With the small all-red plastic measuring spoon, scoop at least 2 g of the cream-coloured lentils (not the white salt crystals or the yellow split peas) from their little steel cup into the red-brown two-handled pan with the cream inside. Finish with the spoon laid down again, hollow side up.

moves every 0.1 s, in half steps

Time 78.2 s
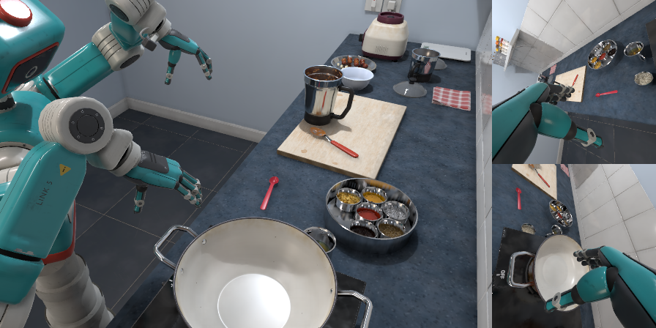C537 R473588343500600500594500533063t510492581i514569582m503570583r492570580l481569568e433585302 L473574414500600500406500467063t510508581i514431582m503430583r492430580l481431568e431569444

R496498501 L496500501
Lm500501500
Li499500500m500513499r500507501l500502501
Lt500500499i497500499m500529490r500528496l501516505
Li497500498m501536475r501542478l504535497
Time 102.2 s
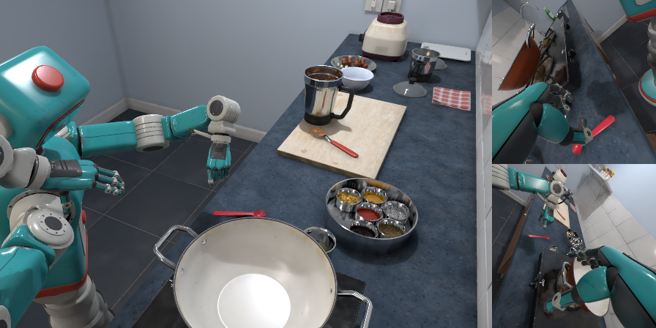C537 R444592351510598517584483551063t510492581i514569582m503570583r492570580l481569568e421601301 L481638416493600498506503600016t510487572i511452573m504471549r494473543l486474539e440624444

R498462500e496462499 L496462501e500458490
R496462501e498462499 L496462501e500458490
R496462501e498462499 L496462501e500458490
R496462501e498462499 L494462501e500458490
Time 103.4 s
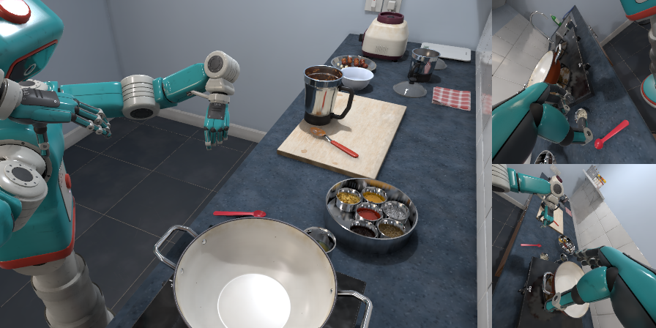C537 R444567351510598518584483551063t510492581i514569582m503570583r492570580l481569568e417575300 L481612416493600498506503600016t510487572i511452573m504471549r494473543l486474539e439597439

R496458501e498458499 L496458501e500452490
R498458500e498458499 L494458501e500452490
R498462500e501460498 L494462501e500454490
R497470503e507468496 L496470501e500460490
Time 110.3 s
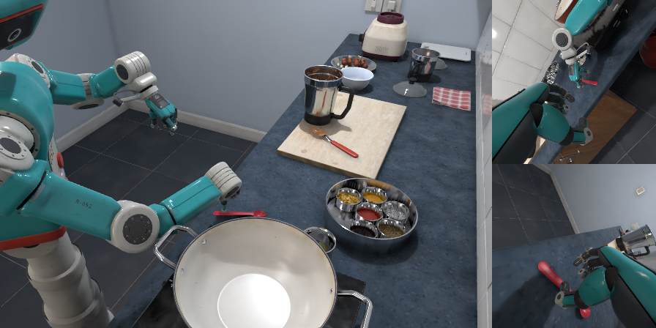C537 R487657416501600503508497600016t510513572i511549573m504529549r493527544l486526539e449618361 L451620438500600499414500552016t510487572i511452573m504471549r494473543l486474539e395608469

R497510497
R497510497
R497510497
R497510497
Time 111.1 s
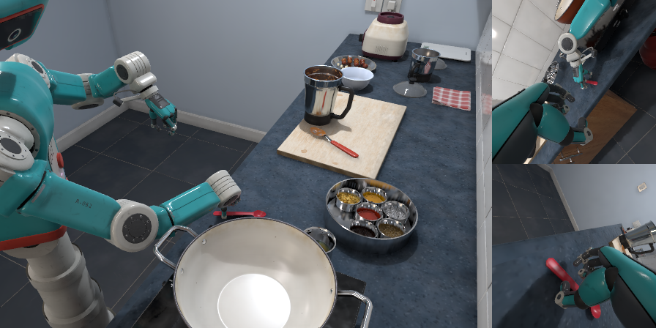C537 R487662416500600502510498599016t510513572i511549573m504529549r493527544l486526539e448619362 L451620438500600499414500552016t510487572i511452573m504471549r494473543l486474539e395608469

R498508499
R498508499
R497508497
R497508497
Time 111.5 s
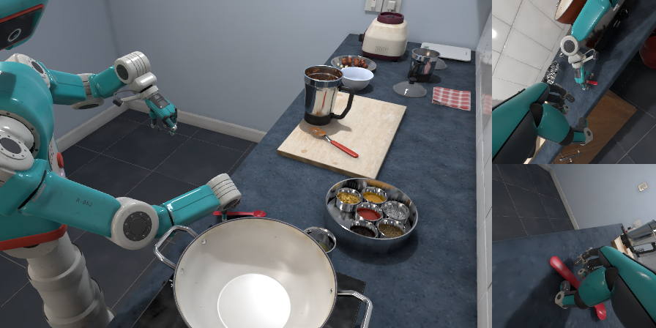C537 R487664416500600502510497599016t510513572i511549573m504529549r493527544l486526539e448618363 L451620438500600499414500552016t510487572i511452573m504471549r494473543l486474539e395608469

R497510497
R497508497
R497504497
R497496497
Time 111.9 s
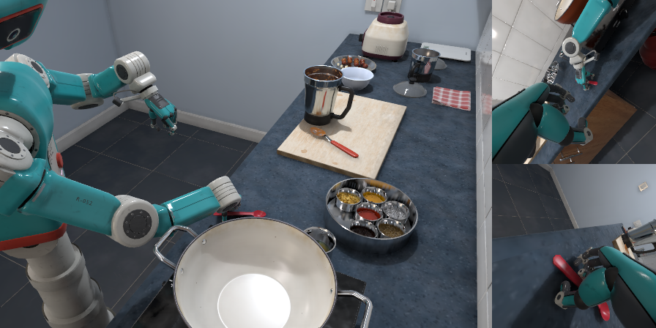C537 R487665416501600503510497599016t510513571i511549572m504529549r493527544l486526539e448618364 L451620437500600499414500552016t510487572i511452573m504471549r494473543l486474539e395608469

hold
R497498497
hold
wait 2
Rt501505500i501495500
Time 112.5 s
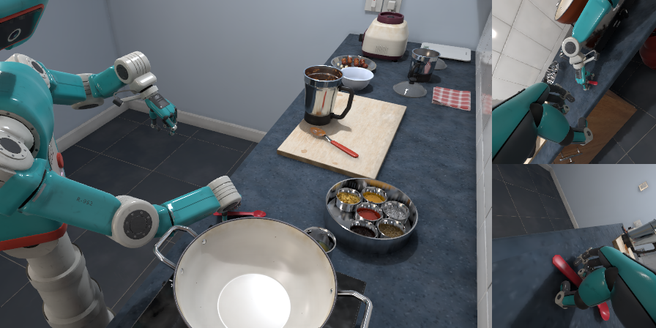C537 R487665416500600502510498599016t510513572i511549573m504529549r493527544l486526539e448618364 L451620438500600499414500552016t510487572i511452573m504471549r494473543l486474539e395608469

hold
R497500497i500495500
Ri500495500
Rt500502500i500495500
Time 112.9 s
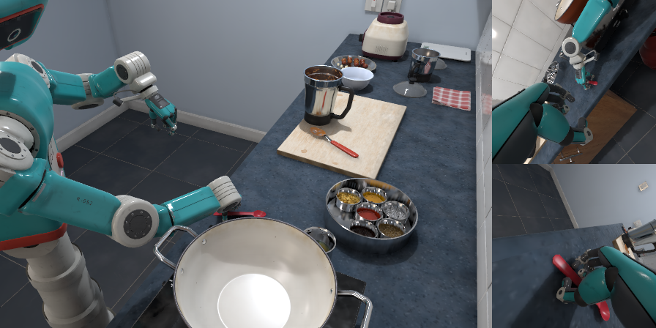C537 R487665416500600502510497599009t511517572i511544573m504529549r493527544l486526539e448618364 L451620438500600499414500552016t510487572i511452573m504471549r494473543l486474539e395608469

Rt500499500i500499500
Rt500502499i501497499m500500499r500500499
Rt500505498i501494497m500500498r500500498l500500498
Rt500506498
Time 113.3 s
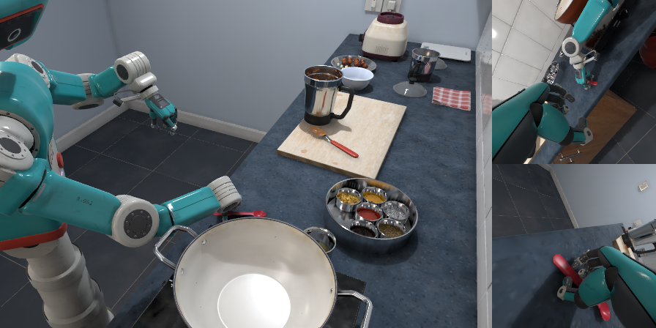C537 R487666416500600502510498599005t511519571i512540572m504529548r493527543l486526539e448618364 L451620438500600499414500552016t510487572i511452573m504471549r494473543l486474539e395608469

Ri501494498m500500498r500500498l501500498
R497500497t501504499i501496499m500500498r500500498
Rm500500498l500500498
Rm500500498r500500498
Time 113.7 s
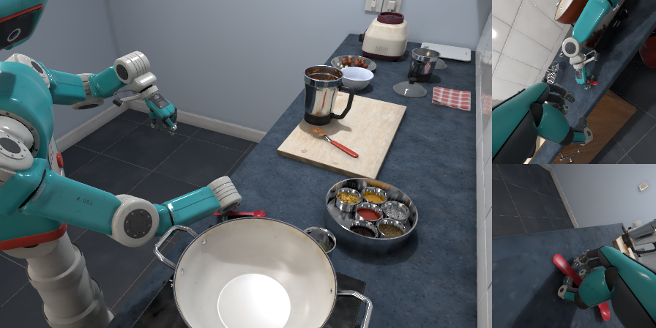C537 R487666416500600502510498599004t511519571i512539572m504529546r493527541l486526537e448618364 L451620438500600499414500552016t510487572i511452573m504471549r494473543l486474539e395608469

Rm500500498
hold
hold
R495488497
R495478497500502500500
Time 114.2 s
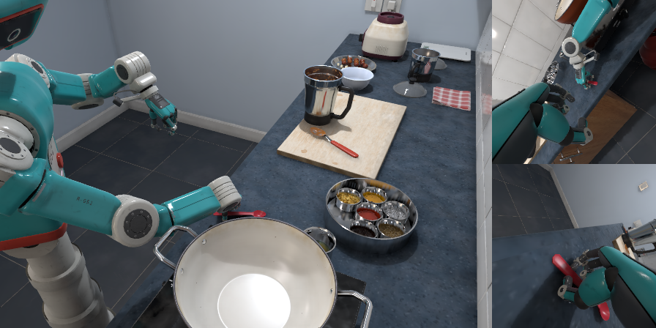C537 R487665416500600502510498599004t512520571i512539572m504529544r493526539l486526536e448618364 L451620438500600499414500552016t510487572i511452573m504471549r494473543l486474539e395608469

R496466501501508504500t500505499i500495499r500501499l500501500
R497458505502516508500t500507498i500494498m500501499
R500454510503524512500
R503456514501530514500i501493497m500500498r500501499l500501499
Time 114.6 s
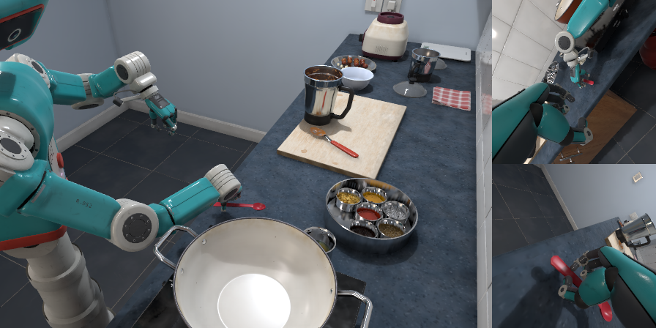C537 R487657417495600503521498598004t511520572i512539573m504530543r493527539l486527535e448618362 L451620437500600499414500552016t510487572i511452573m504471549r494473543l486474539e395608469

R505460513501534514500
R507466513499536515500
R509470510499536515500
R513474509499536515500t501506498i501495497
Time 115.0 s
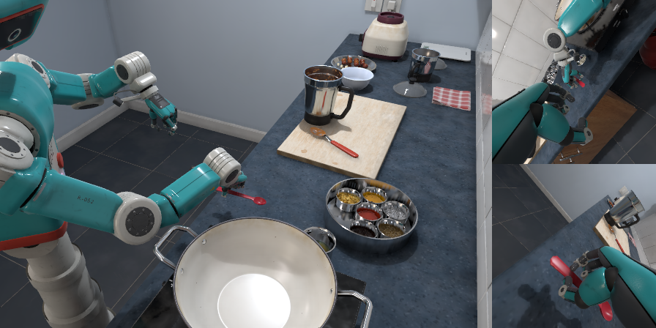C537 R489650421486599506545501589004t511520572i512538573m504529542r494528538l485527534e449616365 L451620438500600499414500552016t510487572i511452573m504471549r494473543l486474539e395608469

R514476507499536513500t501505498m500500501
R516476506499536513500t501504499i501496498m500500502
R519478504501538514500r500499501l501499501
R519482504503538514500
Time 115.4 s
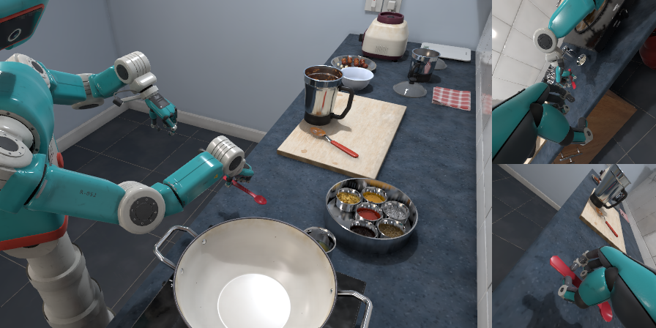C537 R493645423478597510567508574004t511520572i512538573m504529543r494528538l486527535e451613368 L451620438500600499414500552016t510487572i511452573m504471549r494473543l486474539e395608469

R521484501507536511500m500500501
R520484499508536508500i500497498r500500501
R522486497510536506500m500500501
R524488496510536506500l500500501e511484502
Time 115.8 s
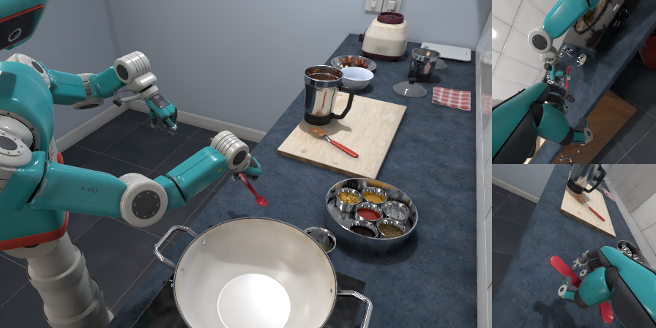C537 R498642424475594522584509554004t511520572i512538573m504529544r494527539l486526535e452611370 L451620438500600499414500552016t510487572i511452573m504471549r494473543l486474539e395608469

R526490496509538504500t501505498i501496498
R527490493511538502500t501506497i501495497
R525490492510538500500m500500499r500500499l500501499
R524490488510538500500
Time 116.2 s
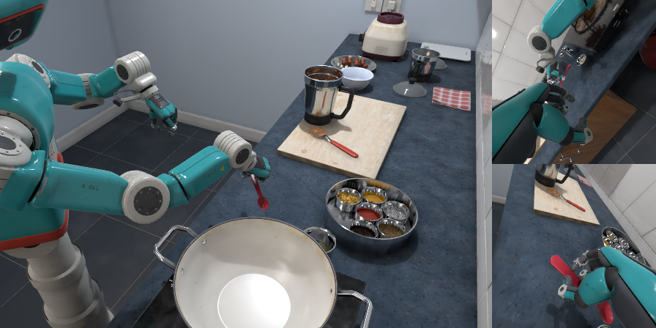C537 R504641424481592535595508530004t512520572i512538573m504529544r494527540l486527536e453610370 L451620438500600499414500552016t510487572i511452573m504471549r494473543l486474539e395608469

R523490486512536499500t500507497i501494497m500500498r500500498
R525492484512536497500l500500499
R525492484512538497500r500501499l500500499
R522492482512538497500t501507497m500501499
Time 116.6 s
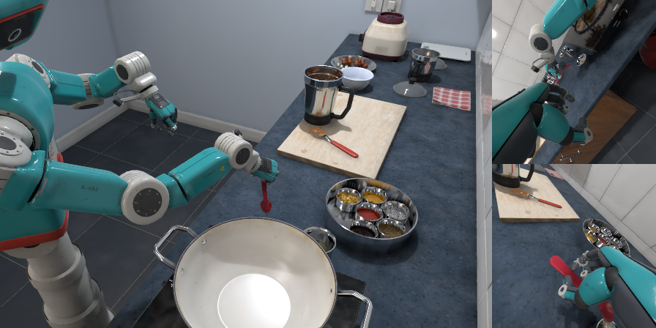C537 R510639422491589544600506507004t511520572i512538573m504529542r494527538l486527535e452610370 L451620438500600499414500552016t510487572i511452573m504471549r494473543l486474539e395608469

R522490478511536495500
R519488477513536495500
R517486475517534492500
R514486474519532491500
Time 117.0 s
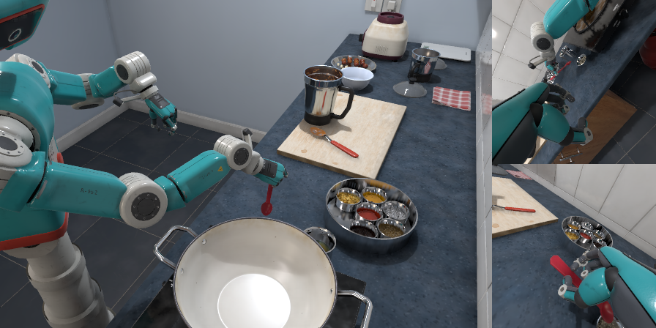C537 R515637418507585553598504481004t511520572i512538573m504530542r494528538l486527534e451612370 L451620438500600499414500552016t510487572i511452573m504471549r494473543l486474539e395608469

R510486471520530491500
R505488470524528488500e491522480
R501490469527526485500e492524467
R496492468529522485500e491522461
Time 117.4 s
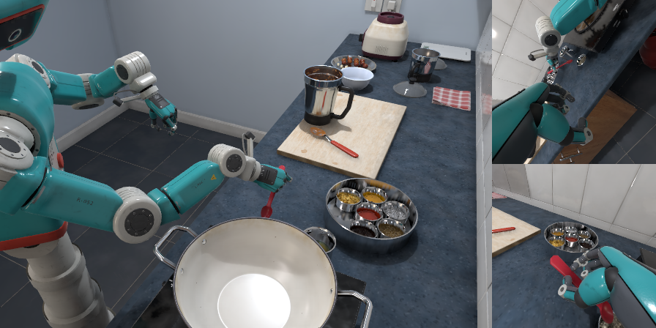C537 R518634412529572564591501458004t511520572i512538573m504530542r494528538l486527534e449617365 L451620438500600499414500552016t510487572i511452573m504471549r494473543l486474539e395608469

R493494469529518483500e489522462
R491496469528518481500e487520462
R487498470530516480500e485520462
R485500471530512480500e479520466
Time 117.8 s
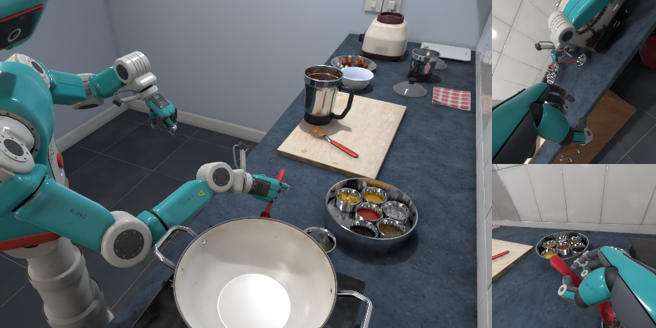C537 R517633407546552572585499447004t511520572i512538573m504530542r494528538l486527534e445622356 L451620437500600499414500552016t510487572i511452573m504471549r494473543l486474539e394608469

R483502473528510481500e474522477
R484504475527508483500
R488502482518506488500
R493500489511504493500
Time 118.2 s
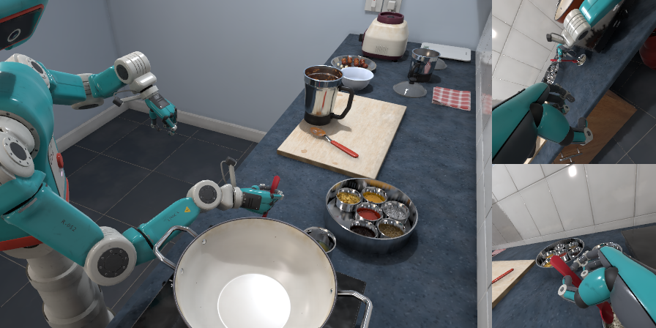C537 R515633402555533577581499442004t511520572i512538573m504530542r494528538l486527534e439627352 L451620437500600499414500552016t510487572i511452573m504471549r494473543l486474539e395608469

R497500495
hold
hold
hold
